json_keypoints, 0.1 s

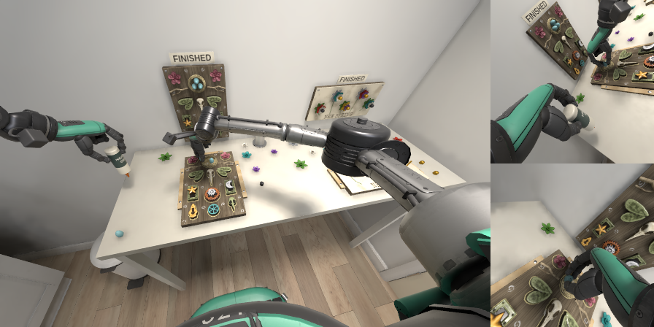R 583 47 70, -1 1 -100, 94 33 -1, 9, tips 15 33 124, 23 58 125, 6 58 125, -10 41 61, -22 40 55. L 542 287 162, 9 -7 -99, -75 65 -11, 28, tips 15 -25 124, 24 -68 125, 6 -68 125, -10 -43 55, -22 -42 51. Base. Head -12 42. Camera 112 -17 498, 68 -15 -72, -21 -98 1
{"right": {"points": [584.6, 45.7, 190.1, 569.4, 41.8, 70.2, 597.1, 51.6, 70.0], "thumb": [15.3, 33.4, 124.4], "index": [23.4, 57.9, 125.2], "middle": [5.9, 57.6, 124.9], "ring": [-10.3, 41.1, 60.9], "little": [-21.5, 40.4, 55.5]}, "left": {"points": [532.2, 295.9, 281.3, 524.5, 302.5, 159.3, 560.5, 271.6, 164.8], "thumb": [14.9, -25.3, 124.0], "index": [23.8, -67.6, 125.2], "middle": [5.9, -68.4, 125.3], "ring": [-9.9, -43.0, 55.5], "little": [-21.7, -41.7, 51.0]}, "base": [0.0, 0.0, 0.000], "head": [-0.210, 0.736]}

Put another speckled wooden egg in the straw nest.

{"right": {"points": [591.6, 31.3, 190.1, 579.7, 28.9, 70.3, 598.4, 35.8, 70.0], "thumb": [15.4, 37.3, 123.5], "index": [23.9, 55.6, 125.4], "middle": [5.8, 55.9, 124.4], "ring": [-10.4, 41.3, 60.6], "little": [-21.1, 40.4, 55.4]}, "left": {"points": [532.0, 295.9, 281.6, 529.9, 297.7, 160.5, 554.7, 276.4, 164.2], "thumb": [16.2, -33.4, 122.5], "index": [22.3, -62.9, 124.3], "middle": [5.9, -64.1, 124.2], "ring": [-10.0, -43.2, 55.1], "little": [-21.1, -40.8, 51.8]}, "base": [-0.1, 0.0, 0.000], "head": [-0.210, 0.734]}
